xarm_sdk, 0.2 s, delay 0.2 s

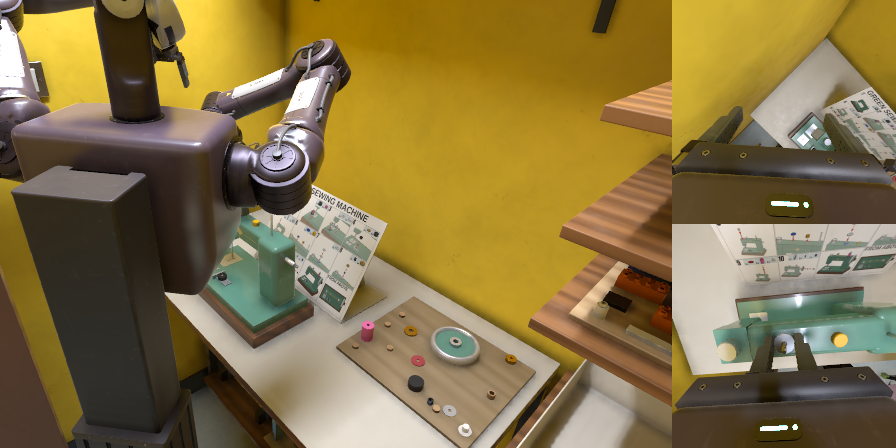R 447 -32 263, 12 -11 -99, -66 -75 0, 27. L 601 215 554, 39 -1 -92, -1 -100 1, 110. Base. Camera -601 -372 822, 87 7 -48, 11 -99 6
right.set_servo_cartesian([447.0, -31.9, 263.3, 179.9, -9.3, -41.0])
right.set_gripper_position(206)
left.set_servo_cartesian([601.2, 215.2, 553.6, 179.6, -22.8, -0.2])
left.set_gripper_position(850)
base.move(0.0, 0.0, 0.0)

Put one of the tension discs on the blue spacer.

right.set_servo_cartesian([446.1, -31.6, 264.6, 179.9, -9.3, -41.0])
right.set_gripper_position(322)
left.set_servo_cartesian([601.5, 215.2, 553.3, 179.6, -22.8, -0.1])
base.move(-0.1, -0.1, 0.0)
